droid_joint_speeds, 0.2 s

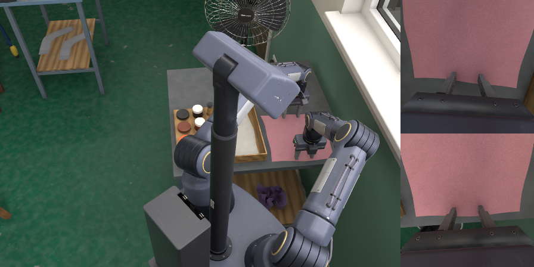R joints -23 75 10 68 -36 48 -3, 523 107 14, 5 7 -100, 83 -56 0, 50. L joints 8 73 -10 42 -8 65 -130, 649 289 14, -4 -6 -100, -83 56 0, 50. Torso joints 552. Base. Camera -377 -358 1238, 41 51 -76, 77 -64 -1

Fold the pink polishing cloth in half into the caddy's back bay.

[0.00, 0.00, 0.00, -0.01, 0.00, 0.00, 0.00, 0.59, 0.00, -0.01, 0.00, 0.03, 0.00, -0.03, 0.00, 0.59, 0.000, 0.000, 0.000, 0.00]
